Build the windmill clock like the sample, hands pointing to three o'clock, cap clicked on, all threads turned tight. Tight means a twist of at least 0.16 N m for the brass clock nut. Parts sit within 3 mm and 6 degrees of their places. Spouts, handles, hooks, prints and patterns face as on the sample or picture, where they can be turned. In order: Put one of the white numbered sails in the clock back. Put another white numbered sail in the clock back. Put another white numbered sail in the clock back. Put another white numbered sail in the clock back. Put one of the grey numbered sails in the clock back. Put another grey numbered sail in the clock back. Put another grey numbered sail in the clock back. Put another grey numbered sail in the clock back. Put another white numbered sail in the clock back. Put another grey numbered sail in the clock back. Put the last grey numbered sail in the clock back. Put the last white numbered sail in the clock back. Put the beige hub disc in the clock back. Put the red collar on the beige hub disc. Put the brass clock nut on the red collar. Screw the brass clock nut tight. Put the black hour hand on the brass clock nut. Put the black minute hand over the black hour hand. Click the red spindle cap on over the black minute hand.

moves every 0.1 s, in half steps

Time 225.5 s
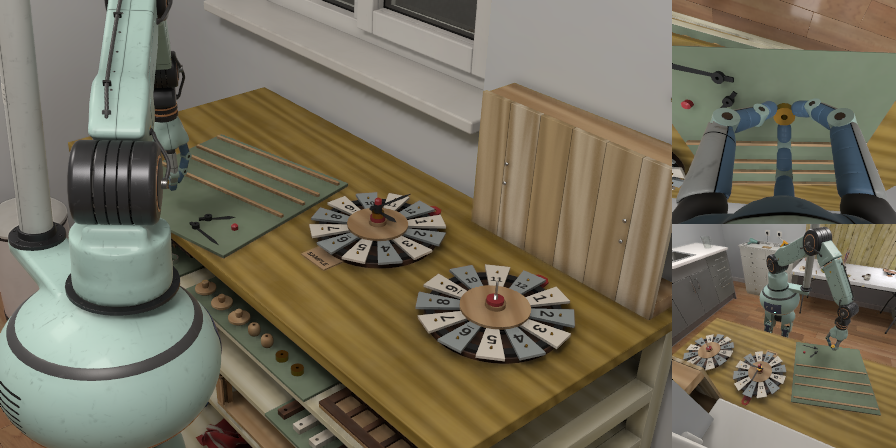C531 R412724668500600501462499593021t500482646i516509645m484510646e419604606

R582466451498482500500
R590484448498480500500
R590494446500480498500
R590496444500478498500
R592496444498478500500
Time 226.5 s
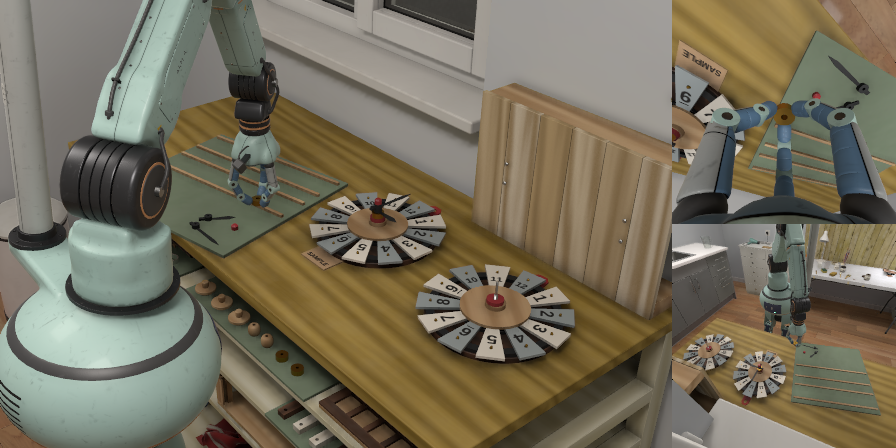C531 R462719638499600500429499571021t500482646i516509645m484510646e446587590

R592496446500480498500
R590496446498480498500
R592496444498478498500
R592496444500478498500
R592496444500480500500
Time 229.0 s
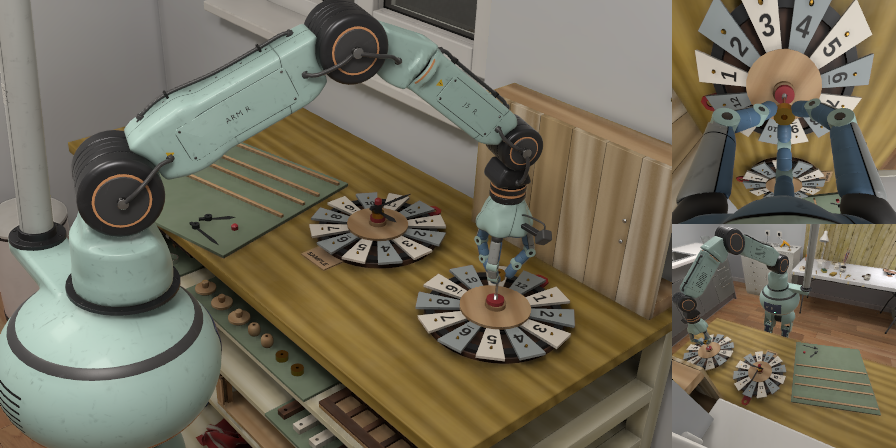C531 R569719572500600500400500493021t500482646i516509645m484510646e501607551

hold
R500500500i491495496m509493495
R500502500
R502506498
R502508498
R500508500
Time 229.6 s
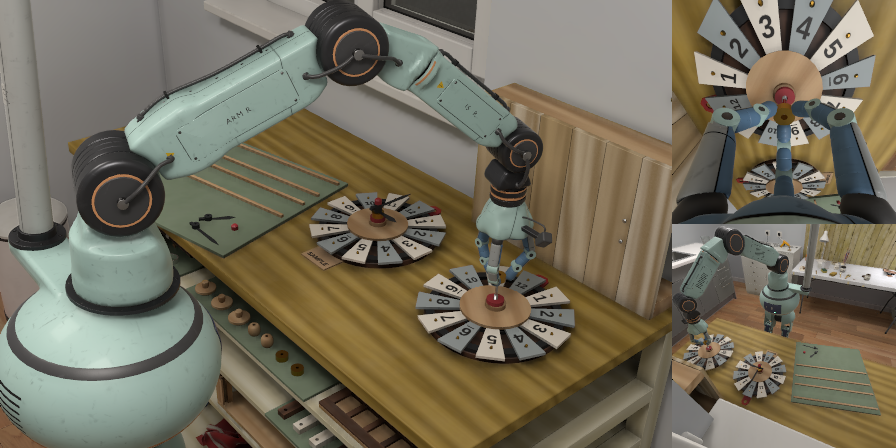C531 R570720572500600500400500493021t500482646i516509646m484509646e502608551

R500510500
R500512500
R500516500
R500520500
R500522500
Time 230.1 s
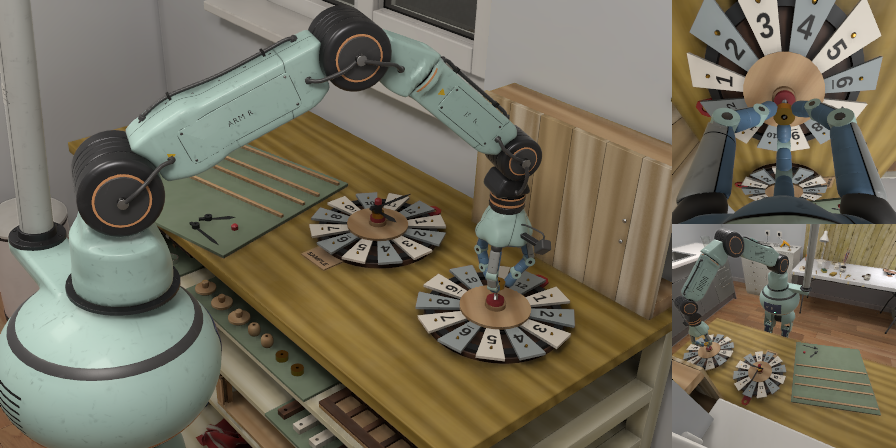C531 R570724572500600500400500493021t500482646i516509646m484509646e503610551

R500522500
R498520500
R498514500
R500508500m509495495
hold
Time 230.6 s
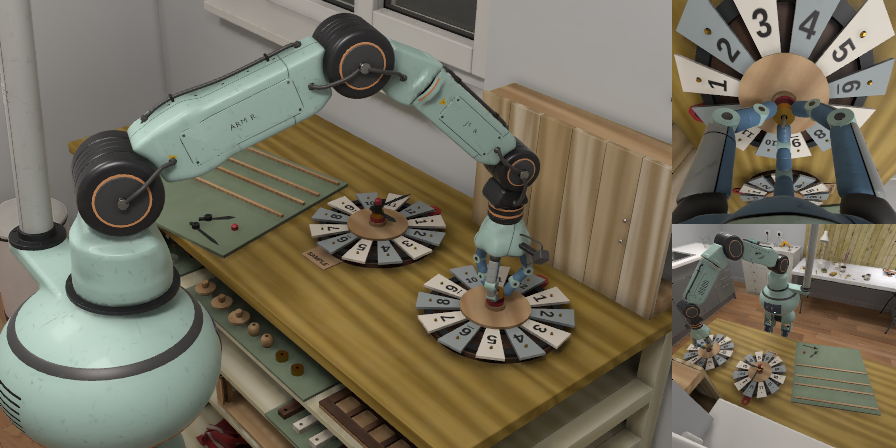C531 R570729572500600500400500493021t500482646i516509646m484509646e504613552

hold
hold
hold
R500498500500528500500
R498498500500560500500
R498498500500584500500
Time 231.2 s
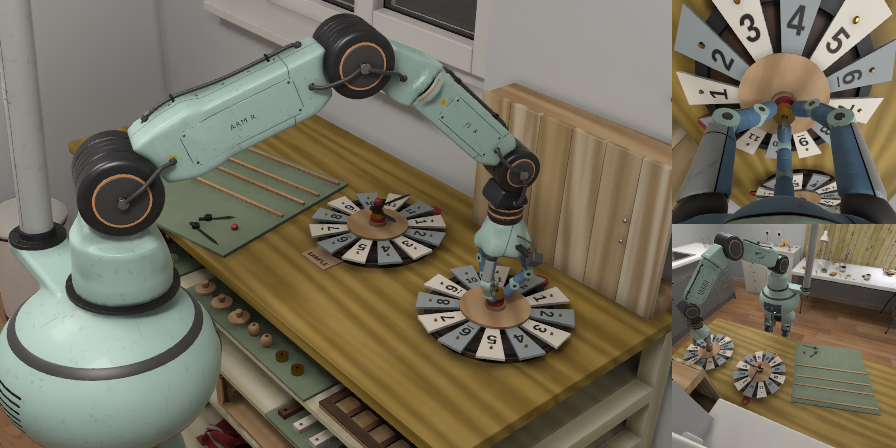C531 R570729572500600500401500515021t500482646i516509646m484510645e504613552

R498498500500600500500
R498498500500608500500
R500498500500610500500
R500498500500608500500
R500498500500608500500
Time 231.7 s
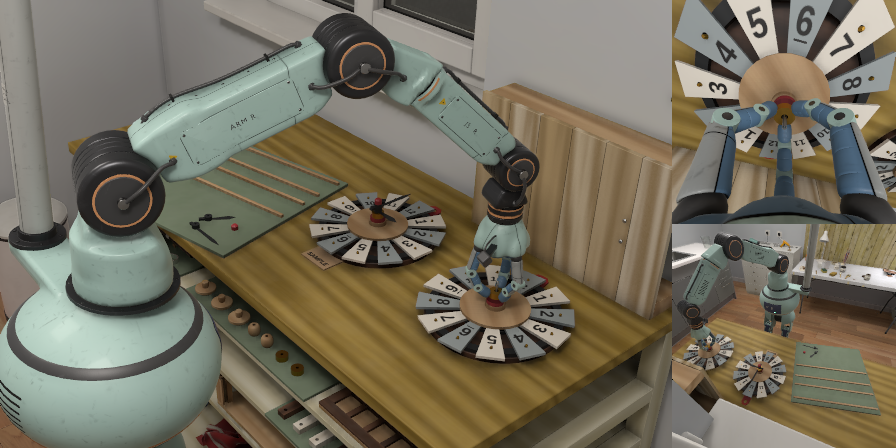C531 R569729572500600499449501586021t500483646i516509646m484510645e504613552

R500498500502610500500
R500498500502610500500
R500498500500610500500
R500498500500610500500
R500498500500610500500
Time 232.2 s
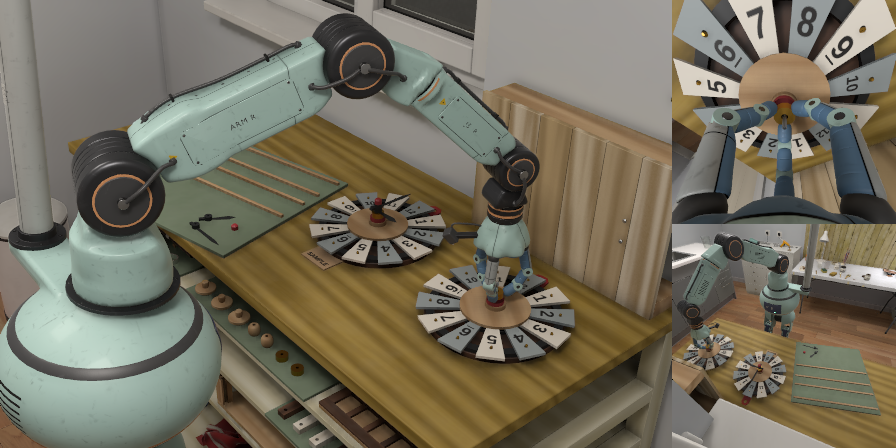C531 R569729572500600500547500588021t500482646i516509646m484510645e504613552

R500498500500608500500
R500498500500608500500
R500498500500608498500i490496496m508493496
R500498500500610498500
R500498500502610500500
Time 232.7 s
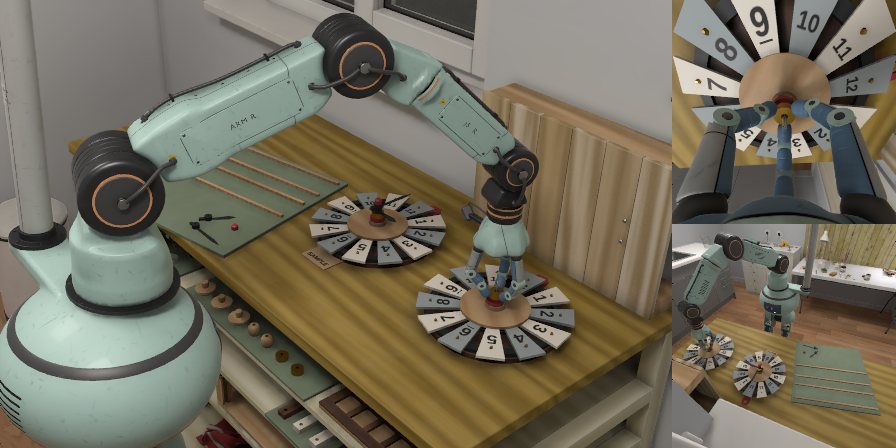C531 R569729572500600499600500506021t500482646i517509646m484510645e504613552

R502498500502610500500
R500498500500608500500
R500498500500608500500
R500498500500608500500
R500498498500610500500
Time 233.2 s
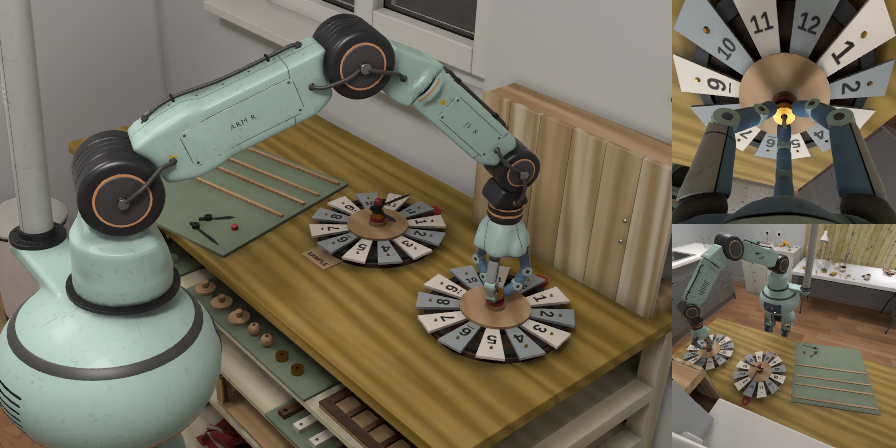C531 R569729572500600500548500412021t500482646i516509646m484509646e504613552

R500500498500610500500
R500500500500610500500
R500498500500608500500
R500498498500608500500
R500498498500606500500
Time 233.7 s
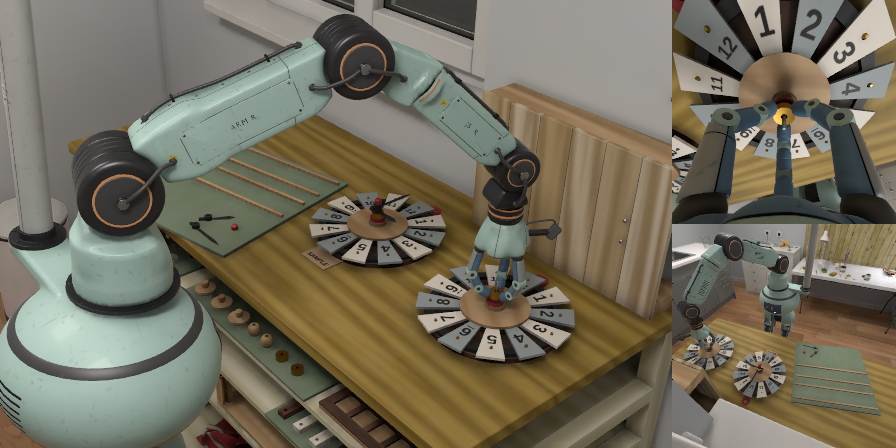C531 R569729572500600500449500414021t500482646i516509646m484509646e504613552

R500498500500592500500
R500498500500572500500
R498498500500540500500
R498498500498514500500
hold
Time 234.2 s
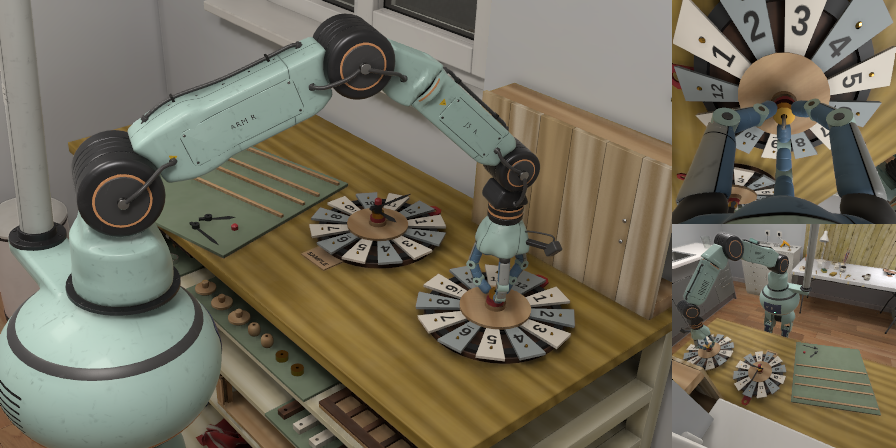C531 R569729572500600500412500452021t500482646i516509646m484509646e504613552

R500498500500500500500
Rt500506497i493497497m507496497
Rt500502499i497499499m502499499
Rt500499500i501501500m499500500
Rt500497500i503502500m497501500
Rt500496500i503502500m497501500
hold
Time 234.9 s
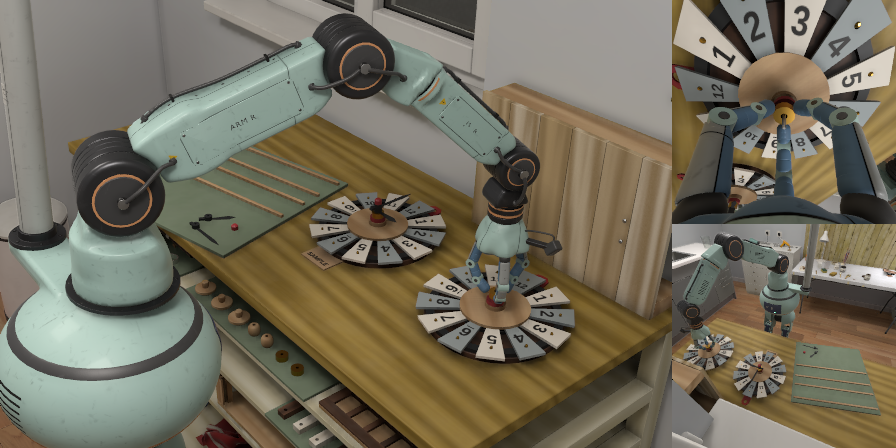C531 R569729572500600500412500452027t500479646i519511646m481511646e504613552

Rt500497500m499501500
Ri501500500
R500502500500496500500i501500500
R500500500500472500500
R500500500500442500500m499501500
R500500500500416500500
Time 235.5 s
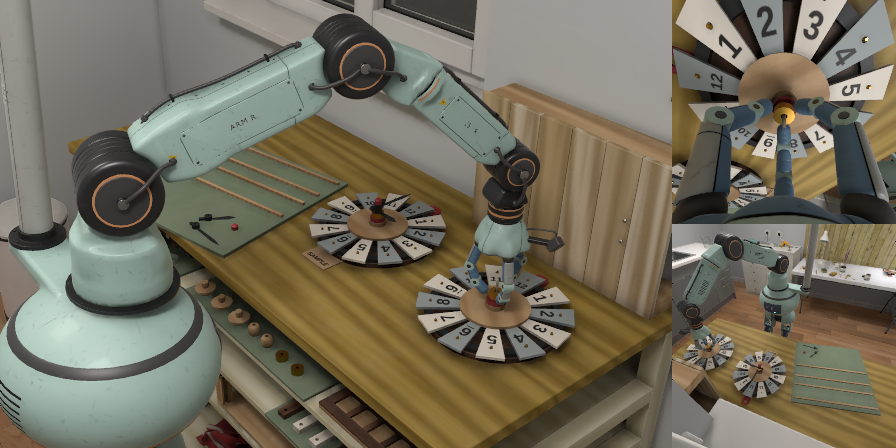C531 R569729572500600500425500434030t500476646i520511646m480511646e504613552

R500500500500400500500
R500500500500392500500
R500500500500390500500
R500500500500390500500
R500500500500390500500
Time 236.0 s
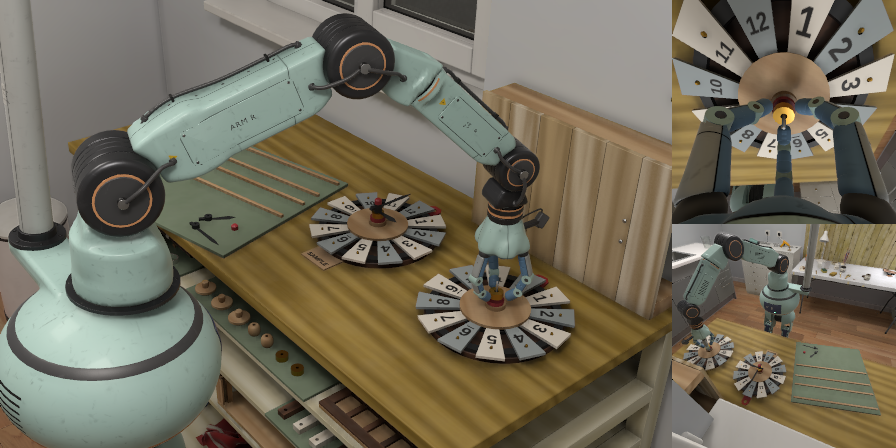C531 R569729572500600500514500401031t500476646i520511646m479512646e504613552

R500500500500392500500
R500500500500390500500
R500500500500392500500
R500500500500390500500
R500500500498390500500
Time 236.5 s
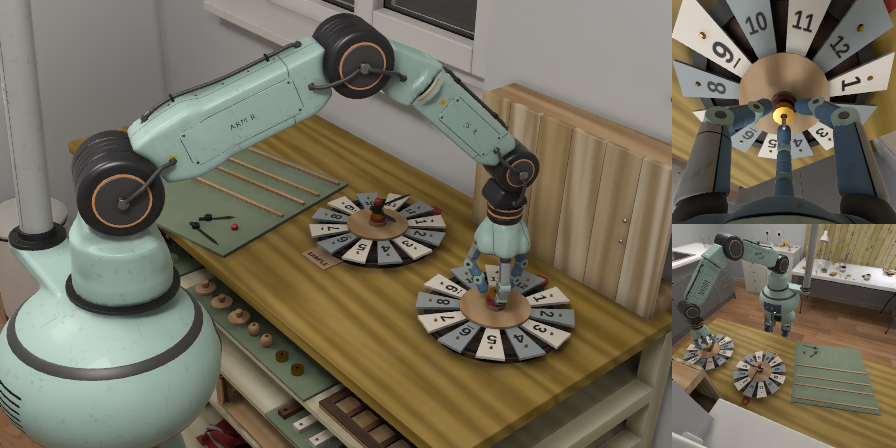C531 R569729572500600500592500461031t500476646i520511646m479512646e504613552

R500500500498392500500
R500500500500392500500
R500500500500392502500
R500500500500390502500
R500500500500390500500
